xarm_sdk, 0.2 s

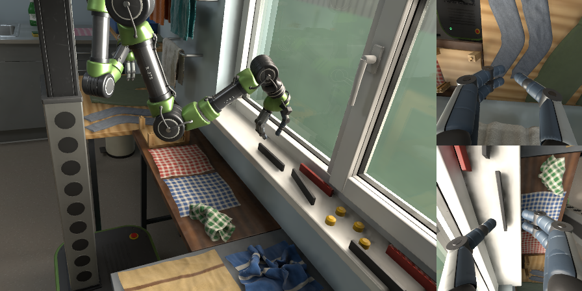R 518 -378 312, 0 0 -100, -100 0 0, 44, tips 0 -31 145, 12 30 147, -12 30 147. L 217 469 244, 0 0 -100, 0 100 0, 16, tips 0 18 146, 12 -15 146, -12 -15 146. Base. Camera -142 -1237 822, 42 77 -48, 90 -42 10
right.set_servo_cartesian([517.9, -377.9, 311.5, -180.0, -0.1, -90.0])
right.set_gripper_position(294)
right.move_thumb(0.0, -31.0, 145.2)
right.move_index(11.5, 29.7, 146.7)
right.move_middle(-11.5, 29.7, 146.7)
left.set_servo_cartesian([216.9, 469.1, 243.5, 180.0, 0.0, 179.9])
left.set_gripper_position(107)
left.move_thumb(0.0, 17.5, 145.7)
left.move_index(11.5, -15.4, 146.5)
left.move_middle(-11.5, -15.4, 146.5)
base.move(0.0, 0.0, 0.0)

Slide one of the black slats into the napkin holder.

right.set_servo_cartesian([530.6, -381.0, 275.8, -180.0, -0.1, -90.5])
right.set_gripper_position(295)
right.move_thumb(0.0, -31.3, 145.3)
right.move_index(11.5, 30.0, 146.8)
right.move_middle(-11.5, 30.0, 146.8)
left.set_servo_cartesian([217.0, 469.0, 243.2, 180.0, 0.0, 179.9])
left.set_gripper_position(106)
left.move_thumb(0.0, 17.0, 145.0)
left.move_index(11.5, -15.6, 146.5)
left.move_middle(-11.5, -15.6, 146.5)
base.move(-0.1, 0.0, 0.0)
